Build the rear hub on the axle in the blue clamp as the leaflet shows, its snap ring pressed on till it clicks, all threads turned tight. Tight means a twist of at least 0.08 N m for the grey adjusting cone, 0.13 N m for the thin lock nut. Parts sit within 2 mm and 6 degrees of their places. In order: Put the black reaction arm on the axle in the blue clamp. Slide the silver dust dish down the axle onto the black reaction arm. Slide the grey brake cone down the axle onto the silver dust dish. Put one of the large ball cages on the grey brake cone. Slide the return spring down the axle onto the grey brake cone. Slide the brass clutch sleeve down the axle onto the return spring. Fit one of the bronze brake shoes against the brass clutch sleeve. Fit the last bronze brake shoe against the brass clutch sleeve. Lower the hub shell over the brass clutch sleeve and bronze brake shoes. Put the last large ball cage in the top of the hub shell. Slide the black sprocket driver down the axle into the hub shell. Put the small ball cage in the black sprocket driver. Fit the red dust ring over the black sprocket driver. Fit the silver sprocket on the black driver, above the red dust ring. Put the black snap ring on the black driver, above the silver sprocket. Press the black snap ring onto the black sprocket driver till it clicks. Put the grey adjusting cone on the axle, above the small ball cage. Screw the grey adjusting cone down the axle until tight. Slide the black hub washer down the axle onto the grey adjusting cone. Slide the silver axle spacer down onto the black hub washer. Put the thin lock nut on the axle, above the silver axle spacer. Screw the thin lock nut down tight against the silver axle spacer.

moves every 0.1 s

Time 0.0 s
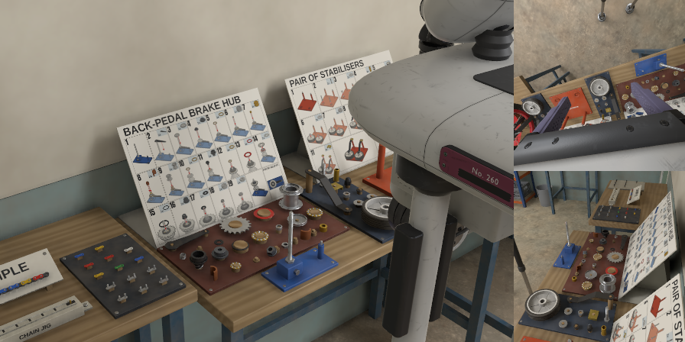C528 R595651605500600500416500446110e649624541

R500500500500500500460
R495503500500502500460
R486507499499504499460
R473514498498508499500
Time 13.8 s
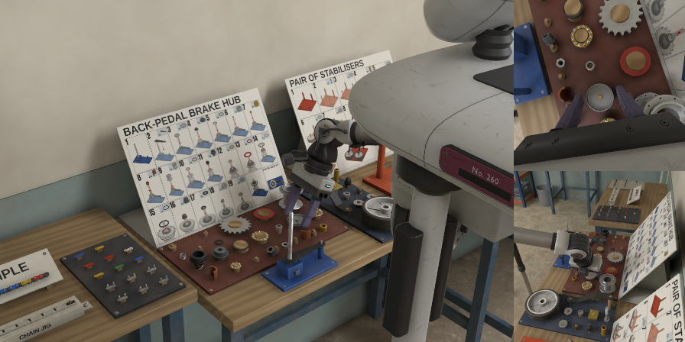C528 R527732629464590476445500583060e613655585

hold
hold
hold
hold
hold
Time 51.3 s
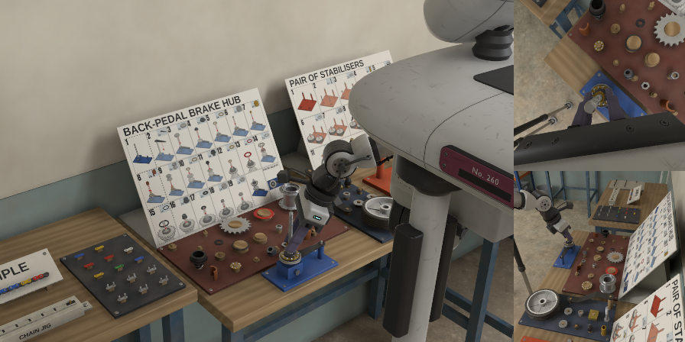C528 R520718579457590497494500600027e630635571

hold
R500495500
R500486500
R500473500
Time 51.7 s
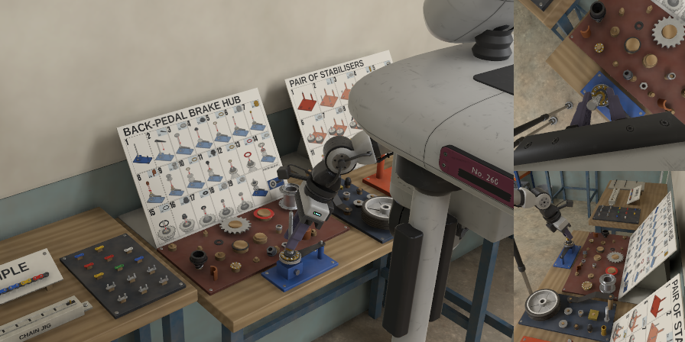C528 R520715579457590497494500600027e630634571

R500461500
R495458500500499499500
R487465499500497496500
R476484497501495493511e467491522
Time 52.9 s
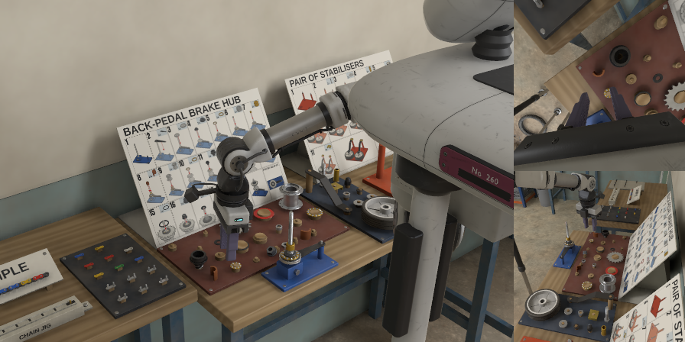C528 R485722575494600498469500595038e575631591

R476519498503495493500
R486511499502497496500
R494505499
hold
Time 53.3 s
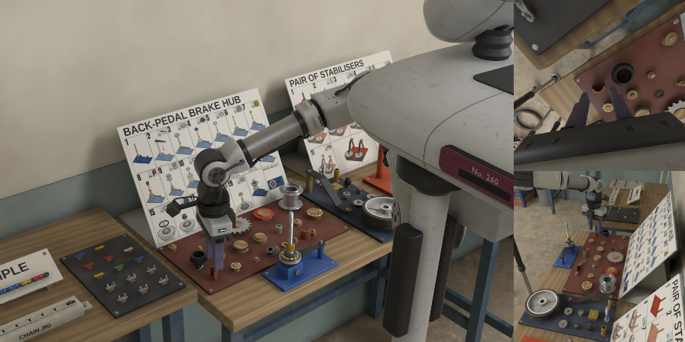C528 R480726575499600500465500594038e562635591

hold
hold
R500506500500501500500
R501512499500501499500
R501512499
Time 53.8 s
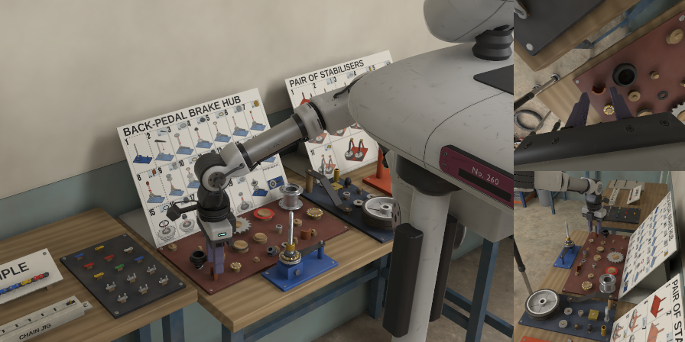C528 R480729574500600500466500594038e562636592

R500508500
R500504500
R500502500
hold
R500500500500500500482
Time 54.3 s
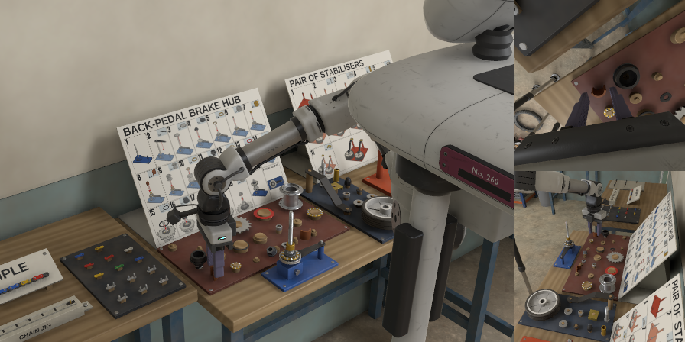C528 R480731574500600500466500594038e561637592

hold
hold
hold
hold
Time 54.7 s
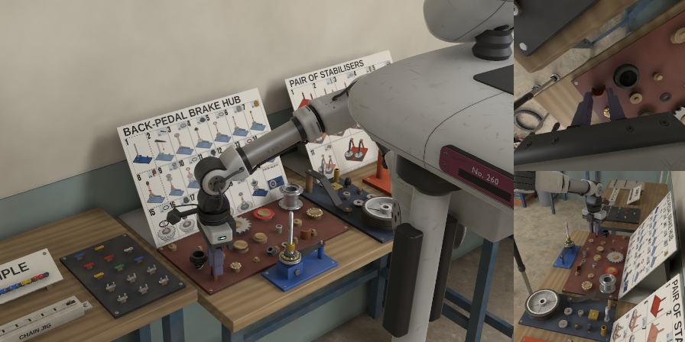C528 R480731574500600500466500594026e561637592

hold
R500495500
R500485500
R507474501500499500500
R519465503500496500500
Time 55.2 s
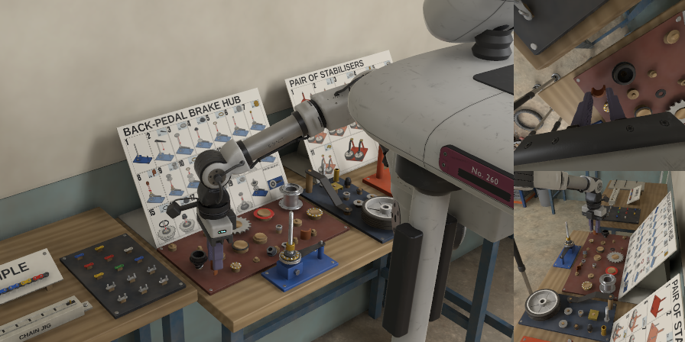C528 R481725575500600500465500594026e563634591

R531461505499494500500
R537461505499492500500
R539462505499492500500e550494496
R540462506500492499500e550497494
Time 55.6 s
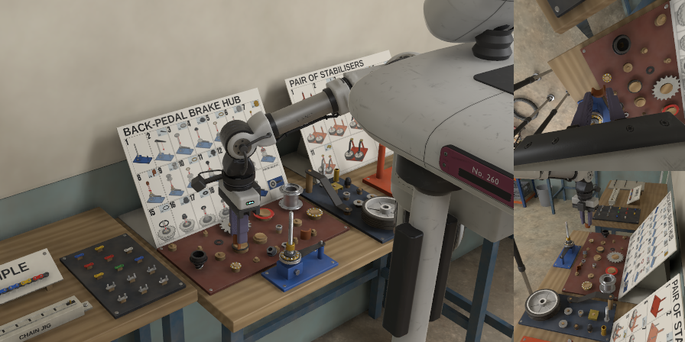C528 R493711576499600500457500590026e581626589

R541463506500492499500e548495490
R540463506499491499500e547501490
R540463506499491499500e547504488
R540463507499491499500e544498484
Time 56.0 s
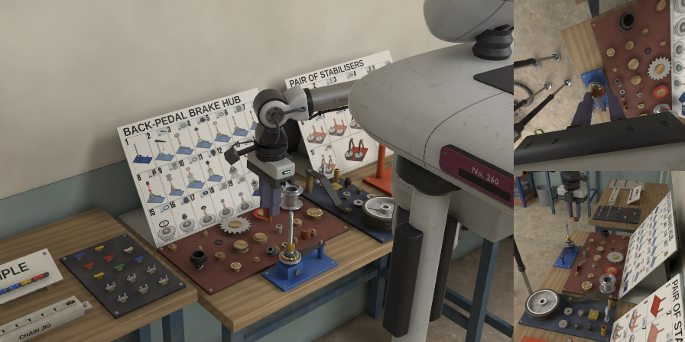C528 R512693579499600499445500584026e601626585

R536475505500492499500
R527494503500494500500
R516516502
R507529502
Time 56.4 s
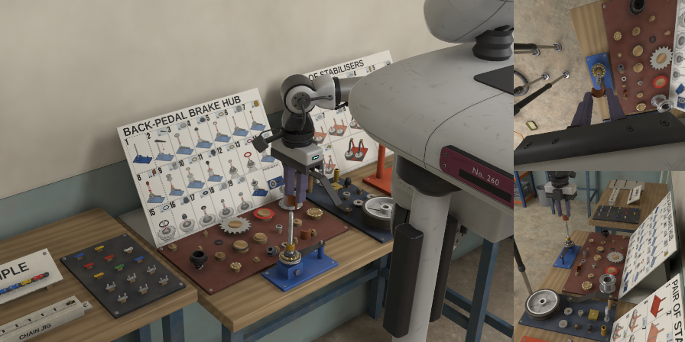C528 R524689580499600500438500579026e614626580

R501535501
R499537500
R499534500500500500500
R500529500
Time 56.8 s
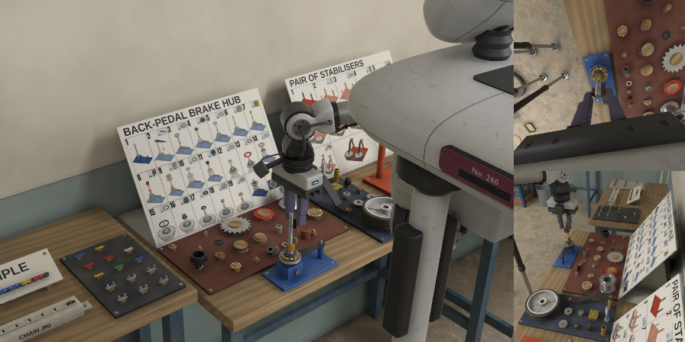C528 R524702580500600499438500579026e613633582

R500519500
R500509499
hold
hold
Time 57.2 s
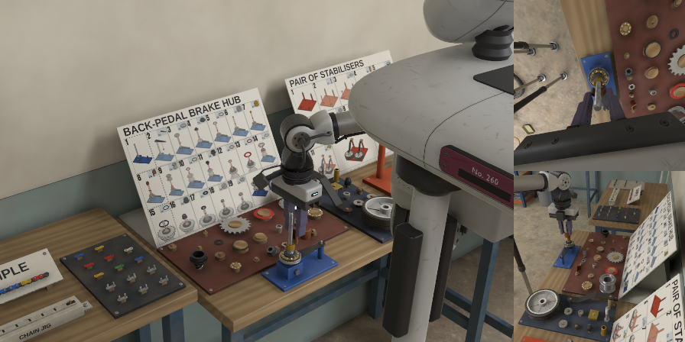C528 R524709580500600499438500579026e612635583

hold
R500501500
R500504501
R499506500
R499508500
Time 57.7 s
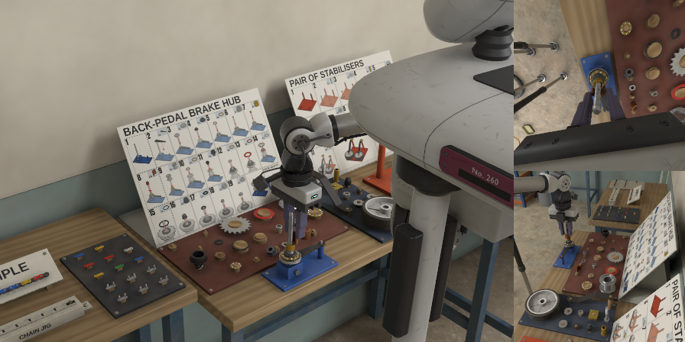C528 R524711580500600499438500579026e612636583

R499510500
R500512500501500500500
R500512499
R499510499
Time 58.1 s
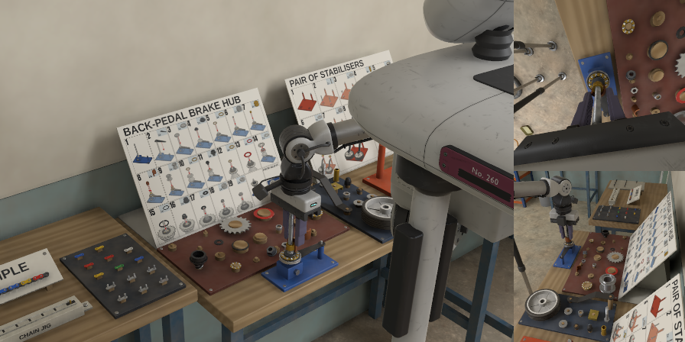C528 R523716580500600500438500579026e611638584

hold
R500502500
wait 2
R500500500500500500510
R500500500500500500509
hold
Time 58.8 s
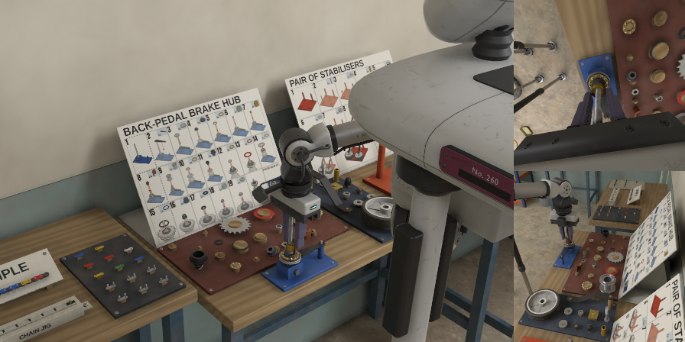C528 R523717580499600500438500579026e611639584

hold
R500499500
R500490500
R500479500
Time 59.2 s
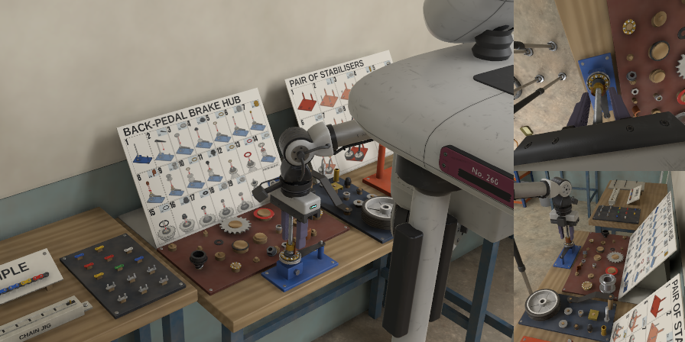C528 R523715580499600500438500579035e611638584

R500464500
R500456502500498500500
R503466511499489500500
R506486521499478500503
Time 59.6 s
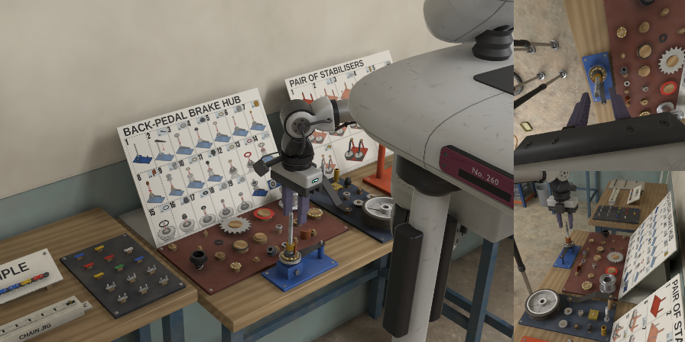C528 R524700582499600500434500575035e613631581

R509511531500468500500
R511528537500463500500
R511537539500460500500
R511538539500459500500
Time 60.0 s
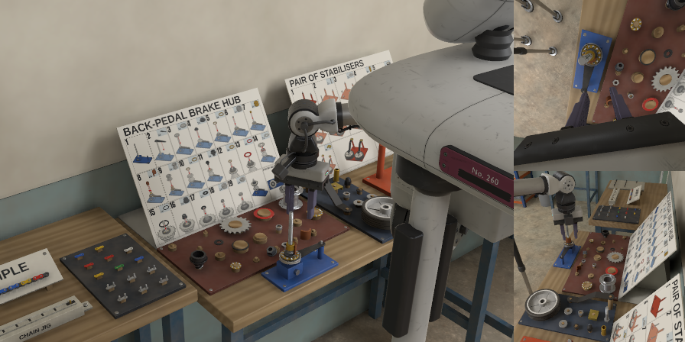C528 R527707594499600499409500541038e616640582

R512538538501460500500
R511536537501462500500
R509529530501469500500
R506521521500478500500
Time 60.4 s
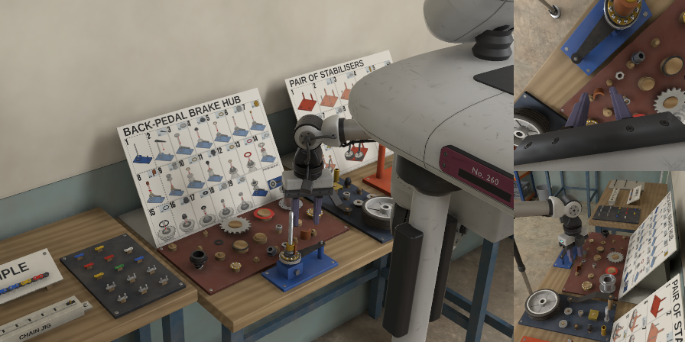C528 R532723610499600499402499482038e616649583

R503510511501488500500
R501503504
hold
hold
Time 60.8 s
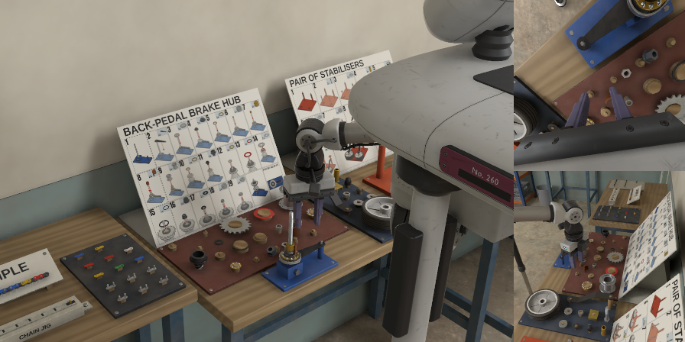C528 R533726613499600500404499472038e616650583

R494500504500499500500
R488500508500497500500
R485500511500496500500
R486500510500496500500
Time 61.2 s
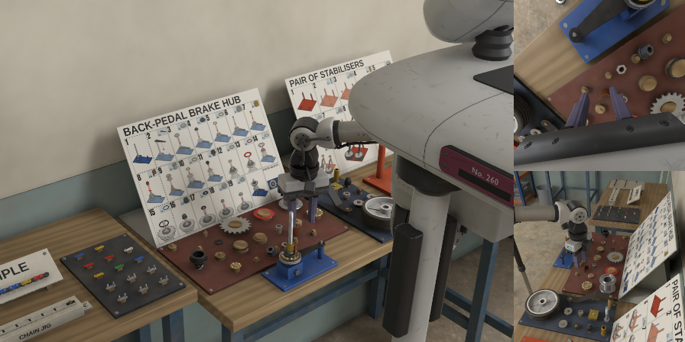C528 R530726615499600500405499469038e612651585

R491500507
hold
R500500500500500500500
hold
R500501500
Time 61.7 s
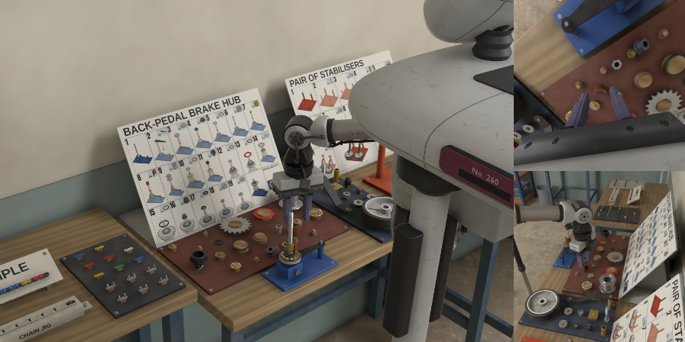C528 R527726618499600500406499466038e610651586

R500506500500503500500
R500510500500505500500
R500511500
R500509500500501500483
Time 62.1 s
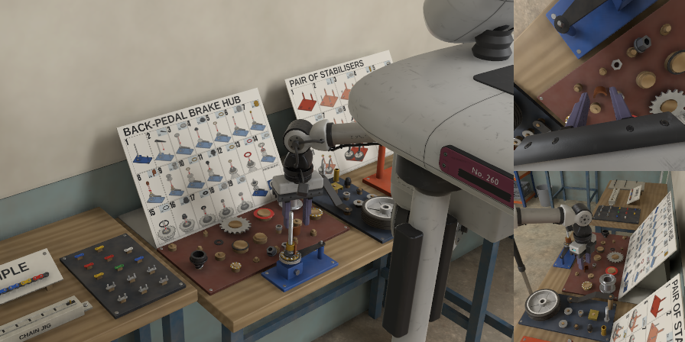C528 R527729618499600500404499471038e609652586

hold
hold
R500500500
hold
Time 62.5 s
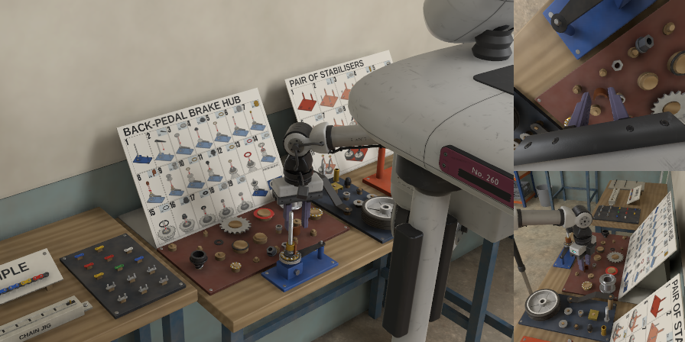C528 R527730618499600500404499471027e609653586

hold
R500499500
R500491500500500500494
R499480498500502500500
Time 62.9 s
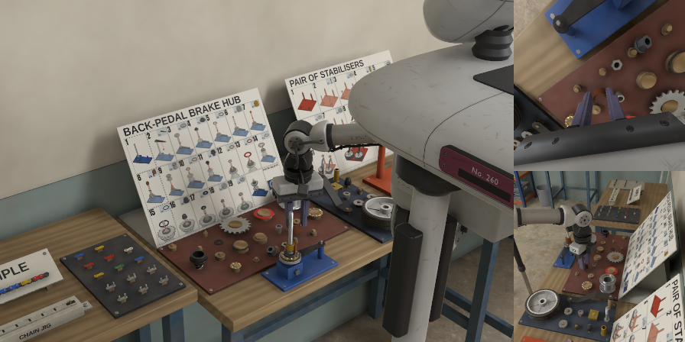C528 R527728618499600500404499471026e609652586

R498468488500511500500
R496462476500520500500e507482496
R494460467500527500500
R493461463499531500500
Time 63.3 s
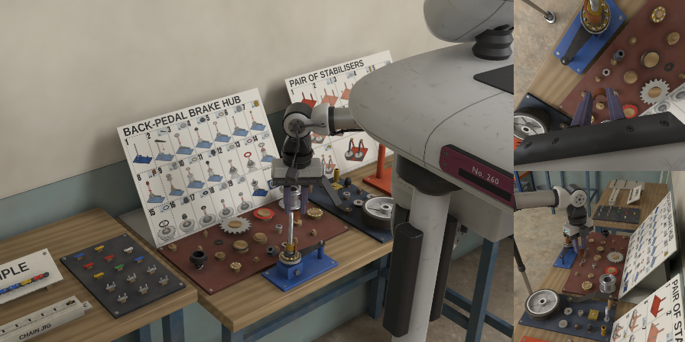C528 R525712607499600500400499501026e612645585

R493461462499533500500
R492461461499533500500
R492462461499532500500
R493462461499532500500
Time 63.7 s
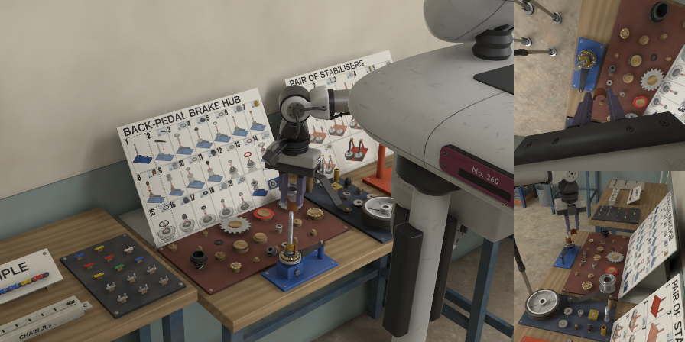C528 R523698593499600500409499540026e612634583

R493462461499533500500
R493466463500532500500
R494485472500524500500
R496508482499515500500
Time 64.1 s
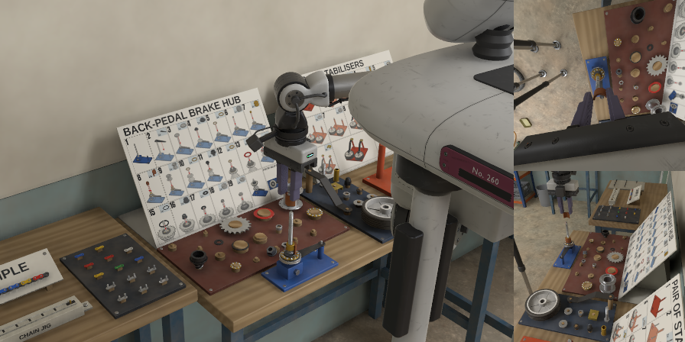C528 R520687578499600500435499576026e610623580

R498526492499507500500
R499533497
R499536500
R499536500500500500500
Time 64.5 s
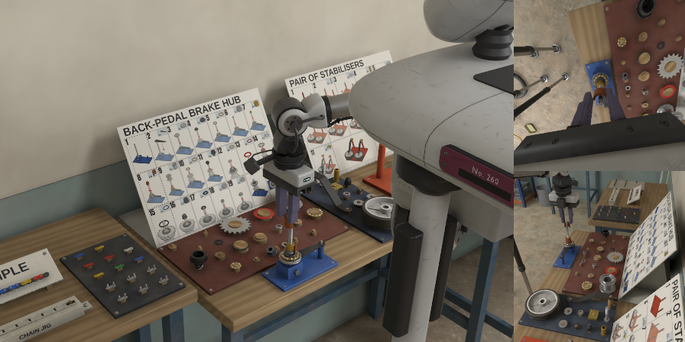C528 R519701577500600500438500579026e608627583

R500531500
R500524500
R500514500
hold
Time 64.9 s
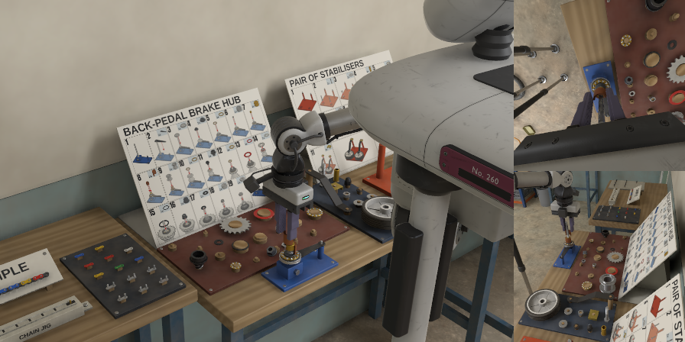C528 R519709577500600500438500579026e607632585

hold
hold
R501501501
R502502501500501500500
R502504501
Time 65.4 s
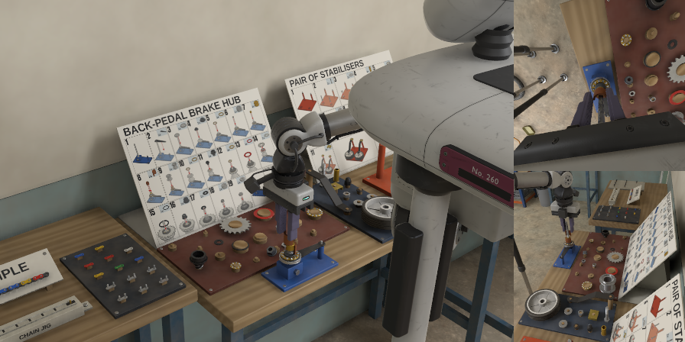C528 R519710577499600500439500579026e607632585

R501505500
R500507500
R500509500
R500510501
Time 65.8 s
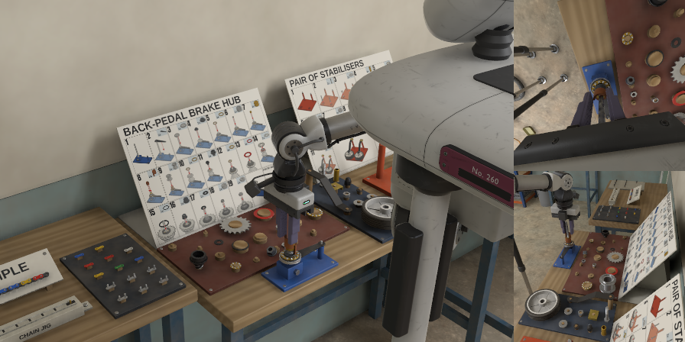C528 R520712577500600500439500579026e607634585

R500511501
R501510500
R501507500
R501503500
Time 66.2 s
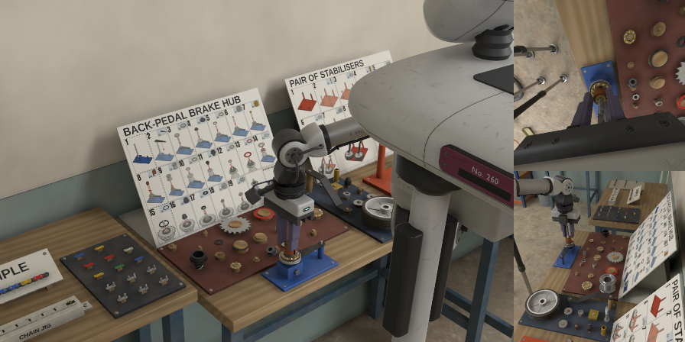C528 R520716577499600500439500579026e607635586

hold
hold
hold
R500501500500500500510
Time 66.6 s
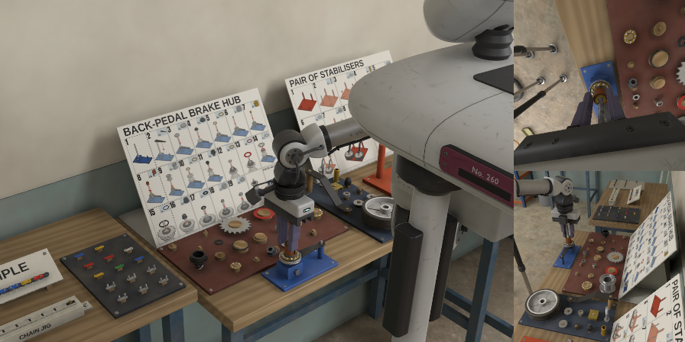C528 R520716577499600500439500579026e607636586

R500501500500500500509
hold
hold
hold
hold
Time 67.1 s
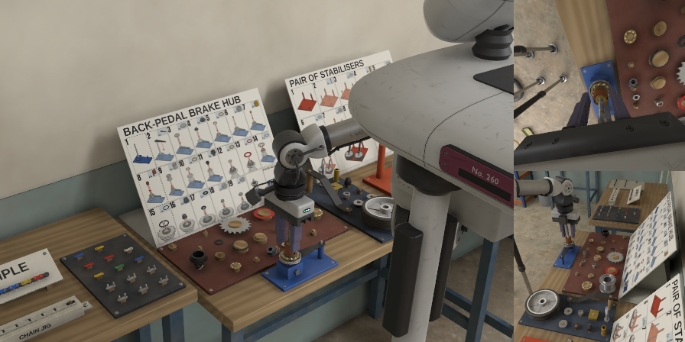C528 R520717577499600500439500579035e607636586

R500494500
R500484500
R500470500
R500456500
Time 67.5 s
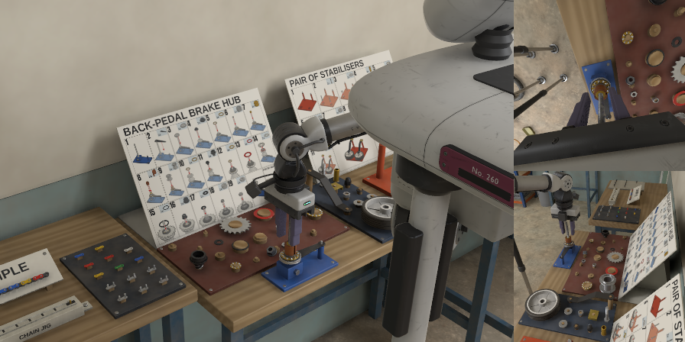C528 R520712577499600500439500579035e607632584

R500450506
R501452516
R502466530499500500539
R504485545
